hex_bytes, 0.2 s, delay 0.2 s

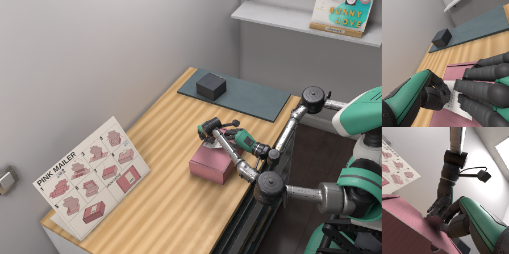R 48 1199 1165, -67 50 55, -46 -86 22, 3, tips 15 36 125, 21 54 125, 5 55 125, -12 49 121, -28 52 109. L -10 1220 1191, -1 100 2, 17 2 -99, 0, tips 13 -42 123, 21 -52 124, 4 -54 124, -13 -57 122, -27 -59 109. Base. Camera 2173, -6 69 72, 100 8 0

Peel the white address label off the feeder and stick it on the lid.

7E97BE77D800800800C7D7FC7EF7FE80080080080080E7FE80083680C800811801800800800800800800FC47FD8138068008008008017EF806800800800800800800800800800
